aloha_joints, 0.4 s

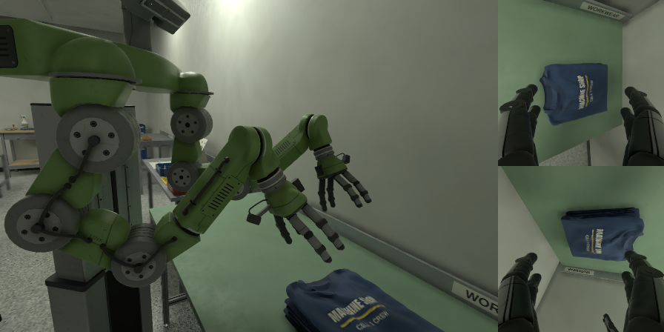R joints -26 -34 78 98 117 139 21, 461 -58 1151, 55 8 -83, -51 82 -25, 126, tips 18 -74 147, 18 74 146, -18 74 147, -18 -74 146. L joints 7 -9 78 66 140 144 -107, 569 189 1159, 42 -21 -88, 51 -75 43, 126, tips 18 74 147, 18 -74 147, -18 -74 147, -18 74 147. Torso joints 794. Base. Camera 420 -601 1435, -18 96 -22, 98 19 3
[0.118, -0.154, 1.368, 1.153, 2.437, 2.507, -1.868, 1.00, 0.018, 0.074, 0.147, 0.018, -0.074, 0.147, -0.018, -0.074, 0.147, -0.018, 0.074, 0.147, -0.459, -0.590, 1.353, 1.705, 2.035, 2.423, 0.372, 1.00, 0.018, -0.074, 0.147, 0.018, 0.074, 0.146, -0.018, 0.074, 0.147, -0.018, -0.074, 0.146, 0.794, 0.000, 0.000, 0.000]

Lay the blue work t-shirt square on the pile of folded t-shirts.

[0.120, -0.157, 1.372, 1.152, 2.435, 2.511, -1.872, 1.00, 0.018, 0.074, 0.147, 0.018, -0.074, 0.147, -0.018, -0.074, 0.147, -0.018, 0.074, 0.147, -0.461, -0.591, 1.355, 1.703, 2.031, 2.425, 0.372, 1.00, 0.018, -0.074, 0.147, 0.018, 0.074, 0.146, -0.018, 0.074, 0.147, -0.018, -0.074, 0.147, 0.794, 0.000, 0.000, 0.000]
